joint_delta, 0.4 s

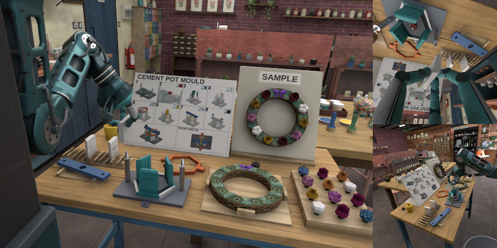R joints -4 -11 133 -39 -108 -74, 378 -46 228, 48 2 -88, 29 94 18, 10, tips 0 -18 152, 10 6 151, -10 6 151. Torso joints 820. Base. Camera -337 -325 520, 92 11 -37, 14 -99 4

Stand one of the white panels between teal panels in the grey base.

R560494495514612131490t500516492i496489496m503490496
